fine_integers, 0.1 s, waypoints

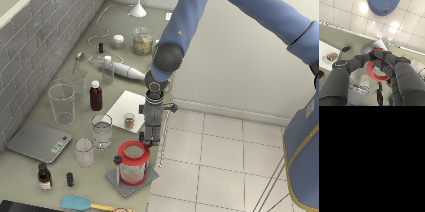R 673 17 1092, 0 0 -100, -24 97 0, 11, tips 0 -18 177, 15 16 178, -15 14 177. Base. Camera 559 893 2022, 8 -75 -66, -98 -18 8
67313,1692,109231,-3849,31144,-52,1103,0,-1816,17713,1517,1629,17815,-1517,1446,17739,0,0,0

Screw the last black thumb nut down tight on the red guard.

67306,1706,109177,-12615,28714,-7,1268,0,-1770,17664,1517,1639,17817,-1517,1784,17834,-23,81,8
